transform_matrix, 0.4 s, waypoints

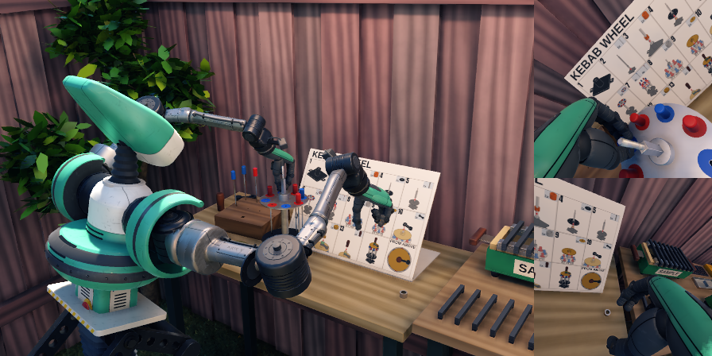R 541 -393 242, 5 16 -99, 94 -34 0, 45, tips 15 17 124, 24 76 125, 7 77 125, -10 40 66, -21 39 60. L 586 -23 232, -6 2 -100, -100 0 6, 7, tips 14 -35 126, 22 -55 126, 5 -60 126, -10 -40 60, -21 -40 54. Base. Camera -529 -1230 888, 61 70 -36, 74 -67 -5
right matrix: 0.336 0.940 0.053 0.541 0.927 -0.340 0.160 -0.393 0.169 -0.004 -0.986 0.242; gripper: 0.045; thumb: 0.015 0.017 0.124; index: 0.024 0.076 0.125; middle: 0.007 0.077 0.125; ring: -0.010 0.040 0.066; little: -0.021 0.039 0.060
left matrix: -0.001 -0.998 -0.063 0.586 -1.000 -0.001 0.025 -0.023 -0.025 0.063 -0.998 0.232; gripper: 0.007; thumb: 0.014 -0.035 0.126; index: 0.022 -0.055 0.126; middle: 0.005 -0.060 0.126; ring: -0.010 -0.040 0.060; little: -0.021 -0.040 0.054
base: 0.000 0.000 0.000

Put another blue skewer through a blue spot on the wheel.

right matrix: 0.336 0.940 0.053 0.541 0.927 -0.340 0.160 -0.393 0.169 -0.005 -0.986 0.241; thumb: 0.015 0.016 0.124; index: 0.024 0.076 0.126
left matrix: 0.000 -0.998 -0.063 0.587 -1.000 -0.001 0.025 -0.023 -0.025 0.063 -0.998 0.234; gripper: 0.009; thumb: 0.014 -0.034 0.126; index: 0.022 -0.057 0.126; middle: 0.005 -0.061 0.126; ring: -0.010 -0.040 0.059; little: -0.020 -0.040 0.054
